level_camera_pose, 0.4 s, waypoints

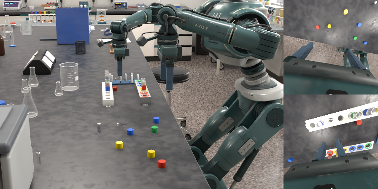R -101 483 1934, 1 100 0, -10 0 100, 31. L 79 360 1327, 0 100 1, -9 -1 100, 110. Base. Camera 613, 0 29 96, 100 0 0
R475621733501600500490500600031 L520590582500600501491499600110 B500500500

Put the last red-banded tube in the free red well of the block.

R460631736500600500490500600031
